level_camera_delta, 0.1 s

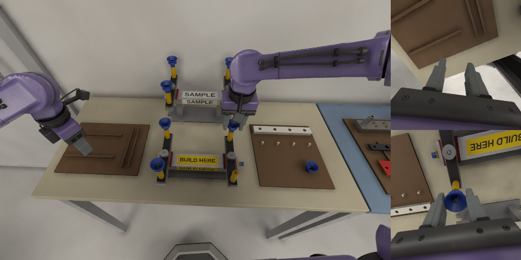R 121 457 371, 0 100 0, -100 0 4, 39. L -338 462 295, 0 100 0, 80 0 -60, 38. Base. Camera 1464, 0 79 61, 100 0 0

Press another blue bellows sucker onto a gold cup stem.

R500507500500500500490 L500500500 B500500500
